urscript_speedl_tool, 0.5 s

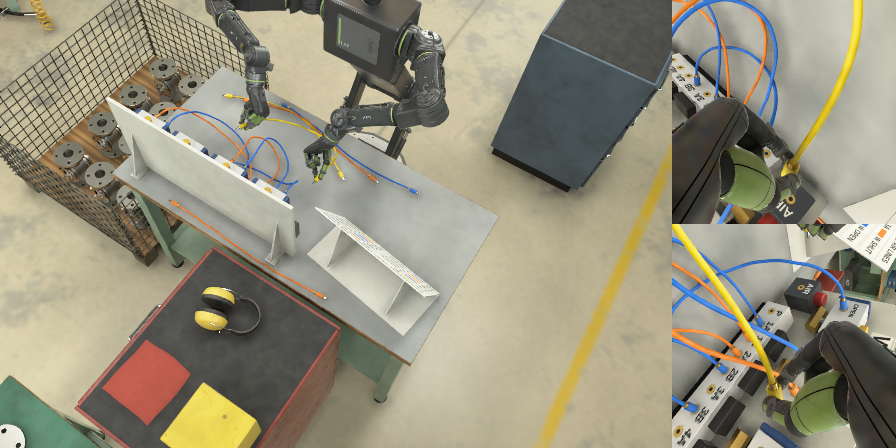R -250 1495 1179, -63 69 -36, 70 30 -65, 3, tips 19 33 124, 16 57 126, 7 45 62, -10 43 56, -22 42 50. L -8 1606 1059, -5 65 -76, 73 -49 -47, 2, tips 13 -35 124, 17 -58 126, 6 -45 63, -10 -43 56, -22 -42 50. Base. Camera 2550, 3 88 48, 100 -3 0

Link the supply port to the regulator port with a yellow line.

speedl(in_tool([-0.118, 0.167, -0.039, -0.18, -0.03, -0.32]), a=5) # right
rq_move(255) # right
set_thumb([0.000, -0.002, 0.002]) # right
set_index([-0.001, 0.006, 0.003]) # right
set_middle([0.000, 0.000, 0.000]) # right
set_ring([0.000, 0.000, 0.000]) # right
set_little([0.000, 0.000, 0.000]) # right
speedl(in_tool([-0.124, -0.026, 0.155, 0.05, -0.01, 0.08]), a=5) # left
rq_move(255) # left
set_thumb([0.000, 0.000, 0.000]) # left
set_index([0.000, 0.000, 0.000]) # left
set_middle([0.000, 0.000, 0.000]) # left
set_ring([0.000, 0.000, 0.000]) # left
set_little([0.000, 0.000, 0.000]) # left
set_base([0.000, 0.000, 0.000])
